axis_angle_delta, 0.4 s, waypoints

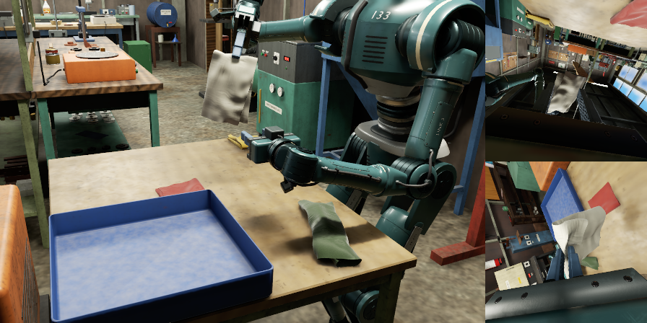R 437 -91 353, 45 58 -68, -19 -68 -71, 9. L 442 48 186, 0 -100 0, 100 0 0, 45. Base. Camera 873 958 518, -37 -85 -37, -92 40 2

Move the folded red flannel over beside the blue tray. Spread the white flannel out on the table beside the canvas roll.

right position: 0.7 0.5 -0.4; rotation: 0.00 0.01 -1.00 9.5; gripper: 0.7
left position: 0.6 -0.6 -0.2; rotation: -0.16 0.16 0.97 2.2
base: 0.0 0.0 0.0
